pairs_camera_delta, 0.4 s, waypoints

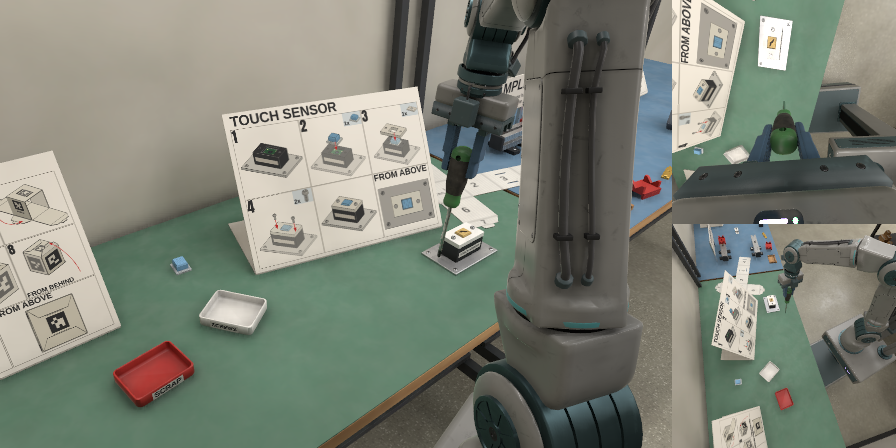R 193 -91 841, -10 85 52, 79 38 -47, 31. Base. Camera 636, 2 -84 -54

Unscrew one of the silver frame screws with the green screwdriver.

position x=+25 y=-28 z=+44 rotation rx=-3.5 ry=+42.9 rz=+23.8 grip=-5 | base forward=+0 left=+0 turn_left=+0.0
